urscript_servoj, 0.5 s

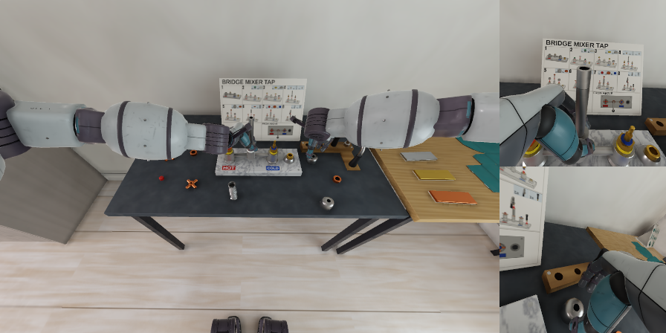R joints 118 47 -118 106 49 -82 121, 741 -293 851, 1 -1 -100, 63 -77 2, 60, tips 21 18 153, 34 98 154, 9 99 155. L joints 111 42 -110 116 25 -51 129, 723 0 902, 15 -54 -83, -97 -25 -1, 21, tips 27 -36 153, 33 -73 154, 8 -81 153. Torso joints 457. Base. Head 1 52. Camera 204 1 1408, 62 1 -78, 2 -100 0
servoj([2.0670, 0.8229, -2.0522, 1.8554, 0.8524, -1.4326, 2.1126]) # right
rq_move(127) # right
set_thumb([0.021, 0.018, 0.153]) # right
set_index([0.034, 0.098, 0.154]) # right
set_middle([0.009, 0.099, 0.155]) # right
servoj([1.9442, 0.7335, -1.9137, 2.0251, 0.4288, -0.8943, 2.2592]) # left
rq_move(211) # left
set_thumb([0.027, -0.036, 0.153]) # left
set_index([0.033, -0.073, 0.154]) # left
set_middle([0.008, -0.081, 0.153]) # left
set_torso([0.457])
set_base([0.000, 0.000, 0.0000])
set_head([0.0168, 0.9006])

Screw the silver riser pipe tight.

servoj([2.0674, 0.8214, -2.0523, 1.8570, 0.8525, -1.4358, 2.1143]) # right
set_middle([0.009, 0.098, 0.155]) # right
servoj([2.0203, 0.7658, -1.9941, 1.9610, 0.5381, -0.5857, 2.0364]) # left
rq_move(253) # left
set_thumb([0.025, -0.065, 0.142]) # left
set_index([0.031, -0.061, 0.150]) # left
set_middle([0.008, -0.069, 0.148]) # left
set_base([0.000, 0.000, -0.0008])
